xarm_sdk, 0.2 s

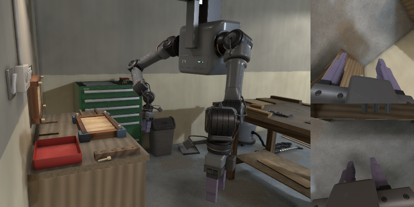R 228 -259 -2, 10 -3 -100, 4 -100 3, 35. L 479 558 79, 0 0 -100, 90 43 0, 66. Base. Camera 966 975 458, -54 -82 -20, -84 54 2
right.set_servo_cartesian([228.2, -259.0, -1.7, 178.2, -5.4, 2.2])
right.set_gripper_position(316)
left.set_servo_cartesian([479.0, 558.2, 79.4, 179.8, 0.1, 115.7])
left.set_gripper_position(593)
base.move(0.0, 0.0, 0.0)

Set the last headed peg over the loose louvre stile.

right.set_servo_cartesian([227.4, -262.3, -1.1, 178.2, -5.4, 2.2])
left.set_servo_cartesian([478.3, 555.1, 77.9, 179.9, 0.1, 115.7])
base.move(-6.5, -24.9, -4.7)
